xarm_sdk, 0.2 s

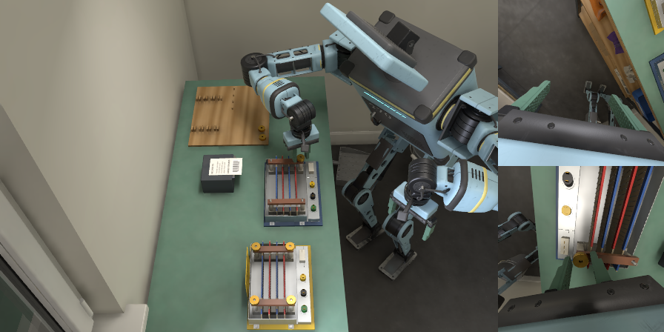R 411 -141 94, 1 0 -100, 93 -38 1, 35. L 429 316 202, -1 -1 -100, 0 -100 1, 110. Base. Camera 1243 714 1445, -38 -53 -76, -76 64 -7
right.set_servo_cartesian([410.9, -141.3, 94.0, 179.7, 0.0, 67.7])
right.set_gripper_position(268)
left.set_servo_cartesian([429.3, 316.5, 201.5, 179.7, 0.4, 0.1])
left.set_gripper_position(850)
base.move(0.0, 0.0, 0.0)

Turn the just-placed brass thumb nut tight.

right.set_servo_cartesian([411.1, -141.1, 94.0, 179.7, 0.0, 93.7])
left.set_servo_cartesian([429.5, 316.7, 201.5, 179.7, 0.4, 0.1])
base.move(0.0, 0.1, 0.0)
